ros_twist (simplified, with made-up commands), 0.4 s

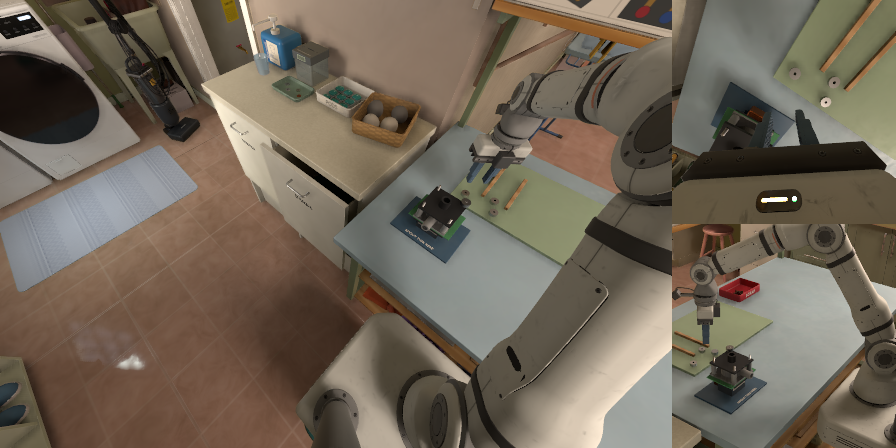R 564 229 141, 0 0 -100, 64 -77 0, 32. Base. Camera -26 197 626, 38 37 -85, 69 -72 0

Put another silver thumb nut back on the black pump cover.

twist: {linear: {x: 0.099, y: 0.016, z: -0.135}, angular: {x: 0.00, y: -0.02, z: 1.86}}
gripper: {position: 0.032}
cmd_vel: {linear: {x: 0.000, y: 0.000}, angular: {z: 0.000}}
